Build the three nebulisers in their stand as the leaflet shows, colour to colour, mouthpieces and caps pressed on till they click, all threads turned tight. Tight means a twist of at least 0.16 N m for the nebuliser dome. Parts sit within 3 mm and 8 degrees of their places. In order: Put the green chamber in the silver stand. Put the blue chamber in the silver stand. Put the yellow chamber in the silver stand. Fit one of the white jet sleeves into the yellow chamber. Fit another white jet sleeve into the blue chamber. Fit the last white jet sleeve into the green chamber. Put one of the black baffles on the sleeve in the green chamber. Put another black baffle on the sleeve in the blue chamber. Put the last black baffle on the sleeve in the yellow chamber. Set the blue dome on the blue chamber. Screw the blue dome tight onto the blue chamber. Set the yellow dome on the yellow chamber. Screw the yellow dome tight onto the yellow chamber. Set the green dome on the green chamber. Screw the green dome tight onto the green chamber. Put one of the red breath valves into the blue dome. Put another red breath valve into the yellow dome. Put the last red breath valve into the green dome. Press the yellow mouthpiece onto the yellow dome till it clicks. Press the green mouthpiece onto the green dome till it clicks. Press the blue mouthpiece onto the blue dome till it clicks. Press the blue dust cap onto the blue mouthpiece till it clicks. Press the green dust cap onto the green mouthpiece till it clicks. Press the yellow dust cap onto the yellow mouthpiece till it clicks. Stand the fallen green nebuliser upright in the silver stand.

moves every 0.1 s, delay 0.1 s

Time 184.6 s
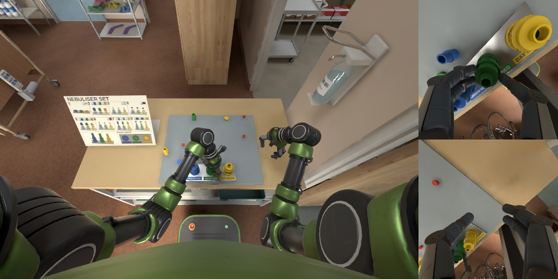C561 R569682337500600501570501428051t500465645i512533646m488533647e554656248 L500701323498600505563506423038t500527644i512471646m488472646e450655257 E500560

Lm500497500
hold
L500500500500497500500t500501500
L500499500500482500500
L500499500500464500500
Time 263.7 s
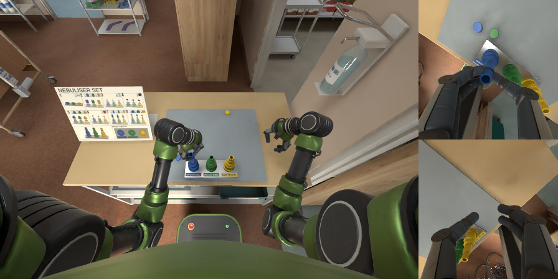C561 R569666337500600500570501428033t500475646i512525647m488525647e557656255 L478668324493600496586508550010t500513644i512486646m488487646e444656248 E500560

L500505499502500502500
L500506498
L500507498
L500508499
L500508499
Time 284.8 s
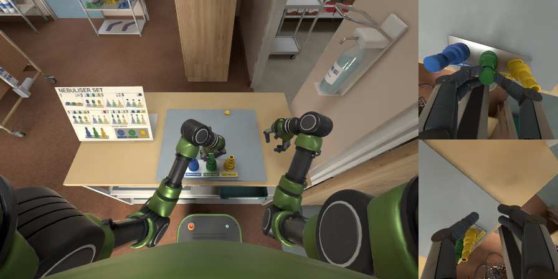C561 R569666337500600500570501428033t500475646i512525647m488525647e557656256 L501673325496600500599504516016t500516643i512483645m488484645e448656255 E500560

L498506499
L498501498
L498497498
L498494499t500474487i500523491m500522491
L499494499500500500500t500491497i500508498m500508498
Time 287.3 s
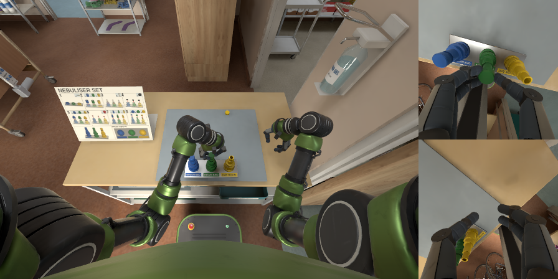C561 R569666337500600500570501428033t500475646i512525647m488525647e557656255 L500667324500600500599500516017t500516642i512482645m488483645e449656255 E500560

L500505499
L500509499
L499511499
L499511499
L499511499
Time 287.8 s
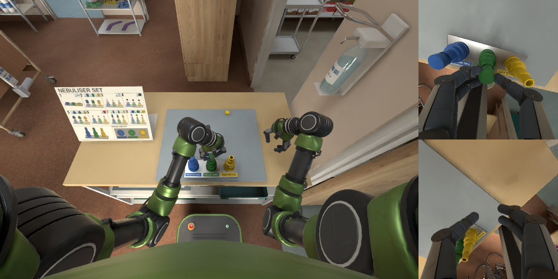C561 R569666337500600500570501428033t500475646i512525647m488525647e557656255 L501670324500600500599500516017t500516642i512482645m488483645e448656254 E500560

L500509499
L500507499
L500504499
Lt500477489i500522491m500521491
Lt500473486i500525489m500524489
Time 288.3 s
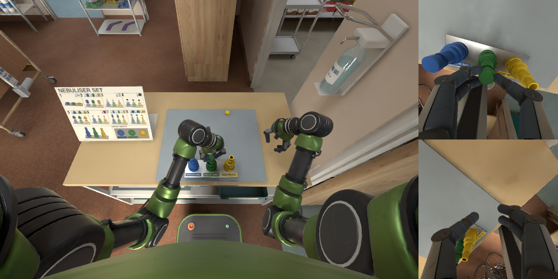C561 R569666337500600500570501428033t500475646i512525647m488525647e557656255 L501673324500600500599500516017t500516642i512482645m488483645e447656253 E500560

Lt500470483i500527488m500527488
Lt500469482i500528487m500528487
hold
hold
L499504499
L499505499
hold
L499505499
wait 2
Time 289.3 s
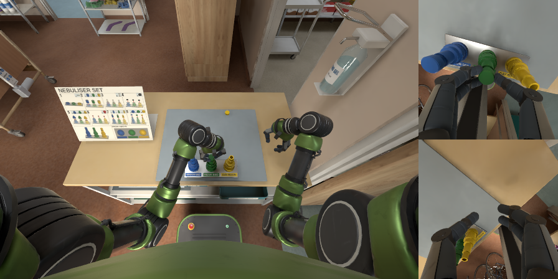C561 R569666337500600500570501428033t500475646i512525647m488525647e557656256 L501673324500600500599500516016t500516642i512482645m488484645e447656253 E500560

L499507499
L500508499
hold
L499508499
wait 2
L499509499
L499511499
hold
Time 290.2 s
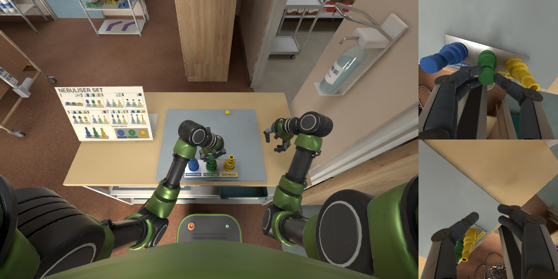C561 R569666337500600500570501428033t500475646i512525647m488525647e557656256 L501674325500600500599500516016t500516642i512482645m488483645e447656253 E500560

hold
hold
L499512499
L499514499
hold
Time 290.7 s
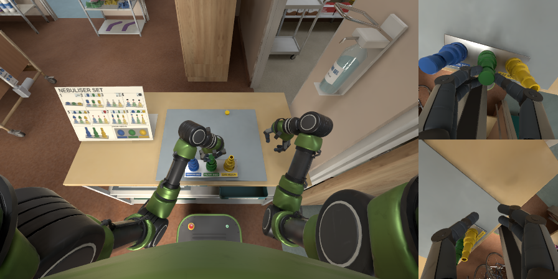C561 R569666337500600500570501428033t500475646i512525647m488525647e557656256 L501674325500600501599500516016t500516642i512482645m488483645e447656253 E500560

hold
hold
L498507499
L498501499
L498496499
L499492499
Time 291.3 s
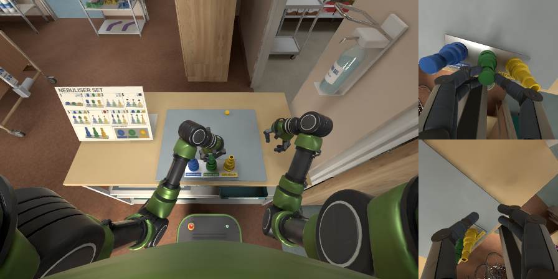C561 R569666337500600500570501428033t500475646i512525647m488525647e557656256 L501674324500600500599500516016t500516642i512482645m488483645e447656253 E500560

L500491499500500499500
R499499499t500496500i500503500m500503500 L500491498
R495498504500501500500t500494500i500505500m500505500 L497488498500498499500
R491499513500502500500 L491483500500496499500t500476488i500522491m500522491
R483503527500504500500 L476480504500493499500t500491497i500508498m500508498
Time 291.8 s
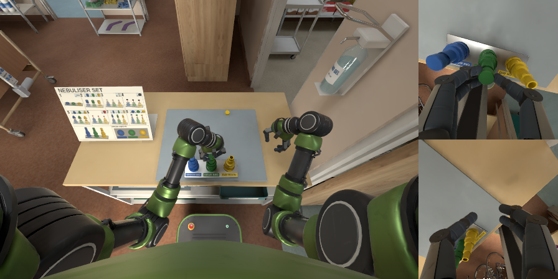C561 R569666338500600500569500428040t500471646i512528647m488528647e557656256 L500671324500600500599500517016t500516642i512482645m488483645e448656254 E500560

R477507539500505499500 L460481507500491500500t500501500i500499500m500499500
R471512548500506499500 L445486508500489500500t500502500i500498499m500498499
R467513553500506499500 L436490509500487500500t500503500i500498499m500498499
R465515556500507500500 L432495509500486500500
R464515557500507500500 L431498509500485501500i500499500m500499500
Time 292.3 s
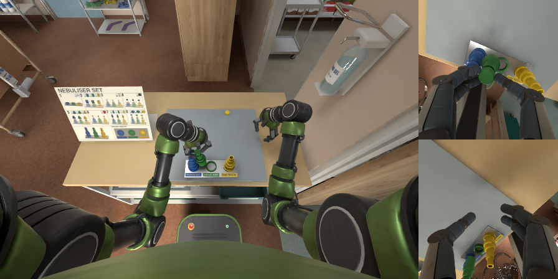C561 R559669355500600499564499423044t500469646i512530647m488530647e557654265 L482665327501600500595499530023t500519642i512479646m488480645e445656253 E500560

R465516557500507500500 L430500510500484501500
R465516558501507500500 L430501510500484501500
R465516558501508500500 L430501510500484501500t500501501i500498501m500498501
R465516558501508499500 L430501510500484501500t500503502m500497501
R465516557500508499500 L430501510500484501500t500504503i500497501m500496501
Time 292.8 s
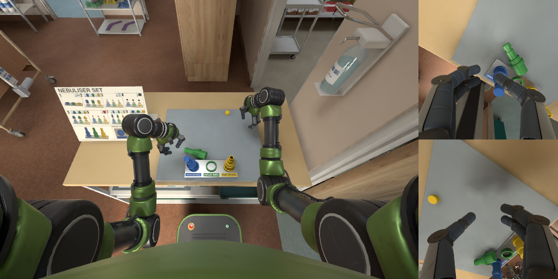C561 R545676378501600498556498417044t500469646i512530647m488530647e554649281 L455665331501600500586499550025t500520643i512478646m488479646e442656250 E500560

R466515557500507500500 L432501510500485501500t500504502
R466515557501507500500 L438501509500486501500t500503501
R467515556501507500500 L446501508500487501500
R470514551501507500500 L459502506500488501500
R474513544501506500500 L471503504500490501500t500501500
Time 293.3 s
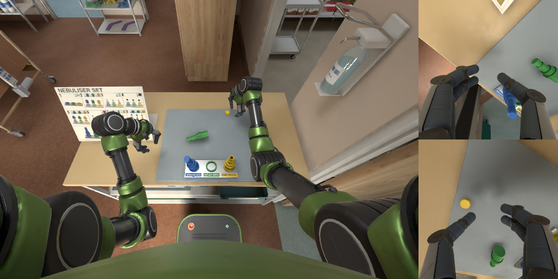C561 R532683401501600497547497412044t500469646i512530647m488530647e548638299 L430665335501600500575499566032t500525645i512475647m488476646e439656254 E500560

R480511532501505500500 L483503501500493501500
R487508522501505500500
R493505512
hold
hold
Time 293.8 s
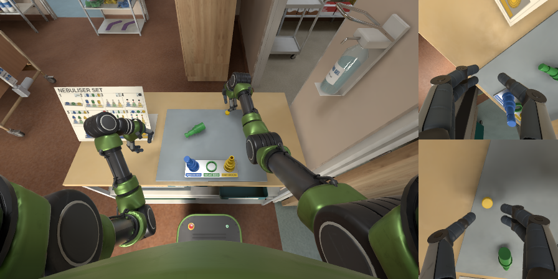C561 R525686412501600497542497409044t500469646i512530647m488530647e544627311 L424666336500600500569500572033t500526645i512475647m488475646e438656255 E500560

R501500500500500500500
hold
hold
hold
hold
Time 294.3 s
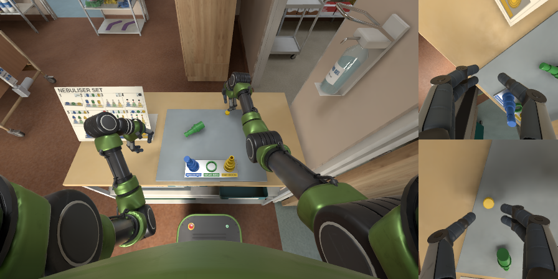C561 R525687412501600497541497409044t500469646i512530647m488530647e544626312 L424666336500600500569500572033t500526645i512475647m488475646e438656255 E500560

hold
L501499499
L502499499
hold
hold
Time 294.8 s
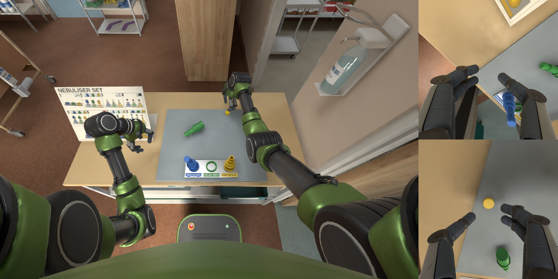C561 R525687412501600497541497409044t500469646i512530647m488530647e544626312 L424666336500600500569500572033t500526645i512475647m488475646e438656255 E500560

hold
R500508498t500505500i500496500m500496500
R500518498t500504499i500498500m500498500
R501530498t500508498i500494499m500494499
R501535499t500506500i500495500m500495500
R501533499i500495500m500495500
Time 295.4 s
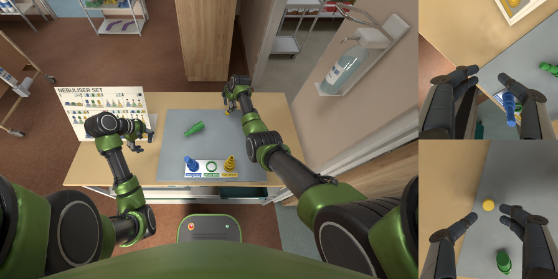C561 R525691412501600497541497409037t500473645i512527647m488527647e543626312 L424666336500600500569500572033t500526645i512475647m488475646e438656255 E500560

R501526499t500499500i500500501m500500501
R500516498t500504499i500496499m500496499
R500507498t500501500i500498500m500498500
Rt500505499i500496499m500496499
Rt500501500i500498500m500498500
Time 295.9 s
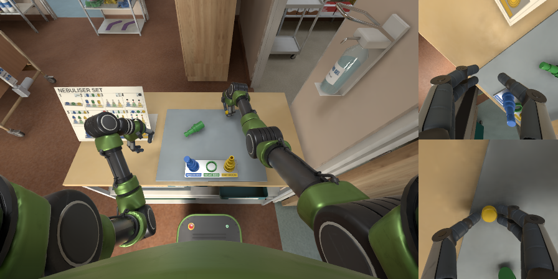C561 R525702412501600497541497409027t500478645i512522646m488522646e543623314 L424666336500600500569500572033t500526645i512475647m488475646e438656254 E500560

Rt500504500i500496500m500496500
Rt500503501
Rt500499500i500499500m500496500
Rt500501500i500499500m500499500
Rt500506497i500495498m500496498
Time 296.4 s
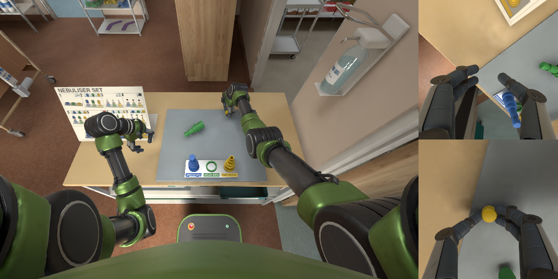C561 R525702412501600497541497409022t500480646i512520647m488519647e543623314 L424666336500600500569500572033t500526645i512475647m488475646e438656254 E500560

Rt500512496i500491498m500493498
Rt500513495i500490497m500492497
Rm500492497
Rt500511496i500490497m500491497
hold
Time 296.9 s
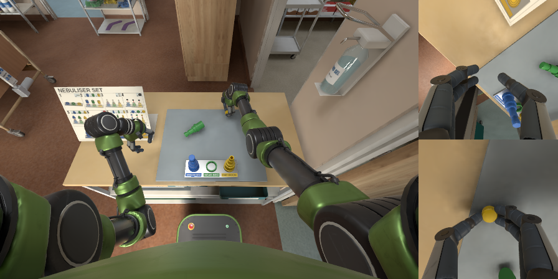C561 R525702412501600497541497409019t500482644i512519646m488518646e543623314 L424666336500600500569500572033t500526645i512475647m488475646e438656254 E500560

hold
hold
hold
R501498498
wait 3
R500490498
R500480496500499500500
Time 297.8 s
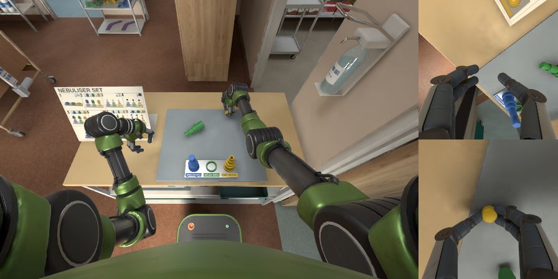C561 R525701412501600497541497409019t500482644i512519646m488518646e543623314 L424666336500600500569500572033t500526645i512475647m488475646e438656254 E500560

R500465490500498500500
R500454482500497500500
R500448470500497500500
R499449458500496500500
R499455447499496500500
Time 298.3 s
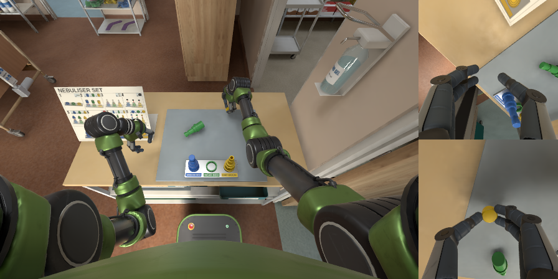C561 R525688408501600498544498410019t500482644i512519646m488518646e544631307 L424666336500600500569500572033t500526645i512475647m488475646e438656254 E500560

R499461439499495500500
R498469434499495499500
R498475431499495499500
R497481429499495500500
R498485428498494500500
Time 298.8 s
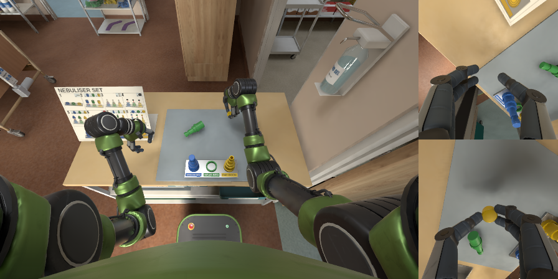C561 R524673385502600498549498413019t500482644i512519646m488518646e545644290 L424666336500600500569500572033t500526645i512475647m488475646e438656255 E500560

R498488428498494500500
R498490428498494500500
R497490427499495500500
R497491427499495500500
R498491427499495500500
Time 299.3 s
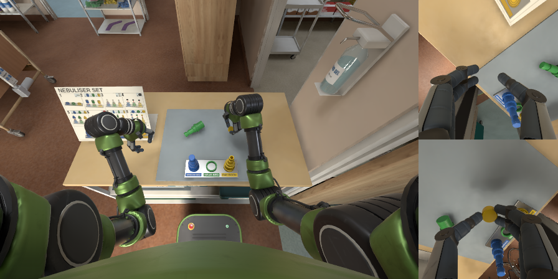C561 R523668357502600498556497417019t500482644i512519646m488518646e547653269 L424666336500600500569500572033t500526645i512475647m488475646e438656255 E500560

R498493429499495499500
R498495435499495499500
R498499443499496500500
R499503457499496500500
R499506471499497500500
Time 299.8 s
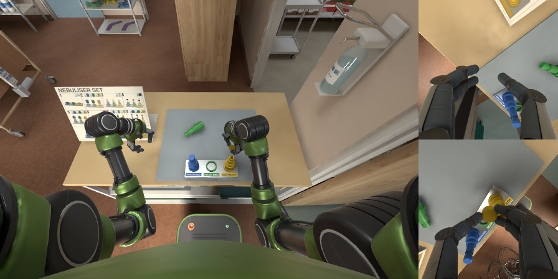C561 R522666331503600498561496421019t500482644i512519646m488518646e551656249 L424666336500600500569500572033t500526645i512475647m488475646e438656255 E500560

R500506484
R500504492499499500500
Rt500510497i500489496
hold
hold
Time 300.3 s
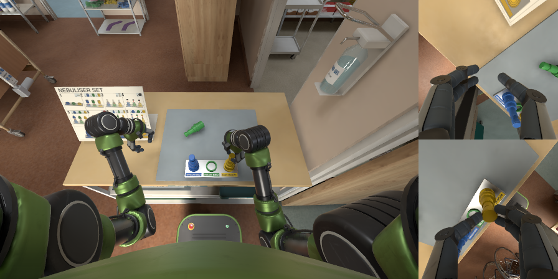C561 R522668324503600497563496422019t500482644i512519646m488518646e553657242 L424666336500600500569500572033t500526645i512475647m488475646e438656255 E500560

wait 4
R500500500
hold
hold
hold
R501500499
R501501500
R502503501
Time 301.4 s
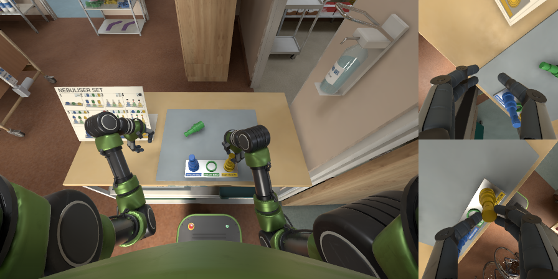C561 R522668324503600497563496423019t500482645i512518646m488518646e553657242 L424666336500600500569500572033t500526645i512475647m488475646e438656255 E500560

R502505501
R501506500
R501507500
R500507499
R500507499
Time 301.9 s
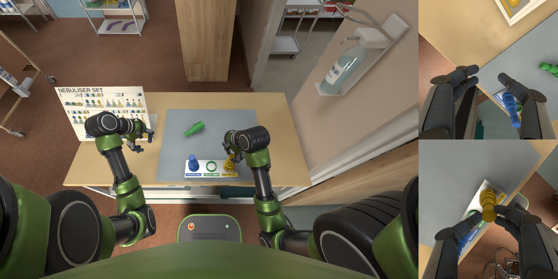C561 R522670324503600497563496423019t500482645i512518646m488518646e554657241 L424666336500600500569500572033t500526645i512475647m488475646e438656255 E500560

R500506499
hold
hold
hold
Rt500509497i500492497m500493498
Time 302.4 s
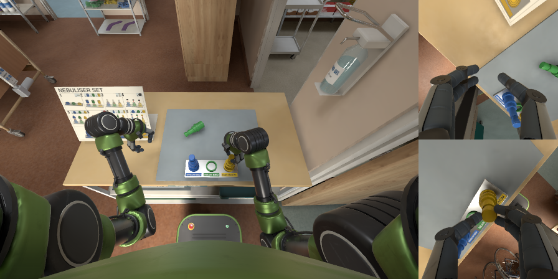C561 R522672324503600497563495423019t500482645i512518646m488517646e554657240 L424666336500600500569500572033t500526645i512475647m488475646e438656255 E500560

Rt500504499i500497499m500497499
Rt500499500i500501500m500501500
Rt500498500i500502500m500502500
Rt500497500i500503500m500503500
Rt500497500
Ri500502500m500502500
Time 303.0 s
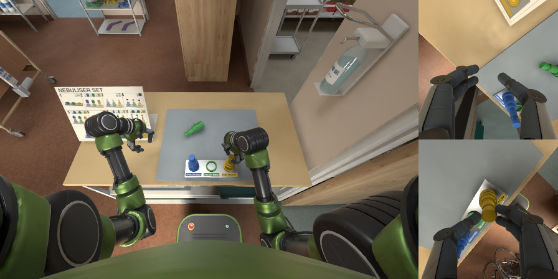C561 R522672324503600497563496423025t500479645i512521646m488520646e554657240 L424666336500600500569500572033t500526645i512475647m488475646e438656255 E500560

hold
R501499499
R501494499t500499500i500501500m500501500
R501488499m500502500
R500486499502500502500t500499500
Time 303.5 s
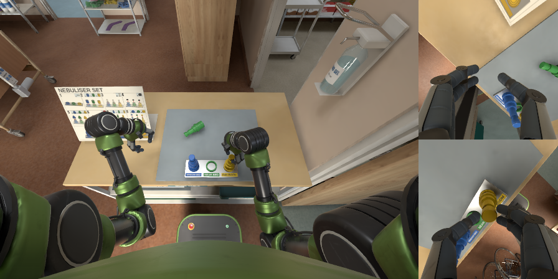C561 R522671324503600497563495423028t500477645i512523646m488522646e554657240 L424666336500600500569500572033t500526645i512475647m488475646e438656255 E500560

R500488499504500503500
R500493499504500503500
R500496499
hold
Rt500502500i500498500m500498500
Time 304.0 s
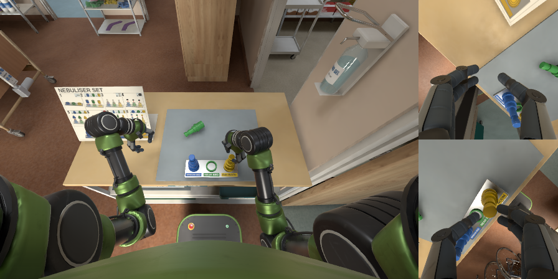C561 R522668325500600501563500422030t500476645i512523646m488523646e554657240 L424666336500600500569500572033t500526645i512475647m488475646e438656255 E500560

Rt500504500i500496500m500496500
hold
Rt500504500i500496500m500496500
Rt500504500i500496500m500496500
Rt500504500i500496500m500496500
Rt500504500i500496500m500496500
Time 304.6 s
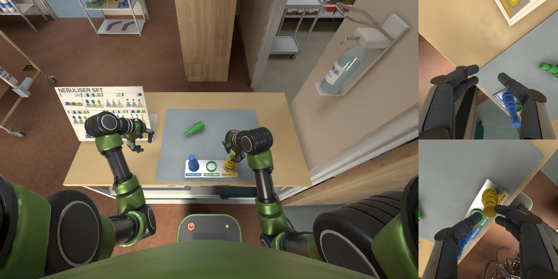C561 R522667325500600501563501422020t500481645i512518646m488519646e554657240 L424666336500600500569500572033t500526645i512475647m488475646e438656255 E500560

Rt500504500i500496500m500496500
Rt500504500i500496500m500496500
Rt500504500i500496500m500496500
Ri500496500m500496500
Rt500506497i500495498m500495498
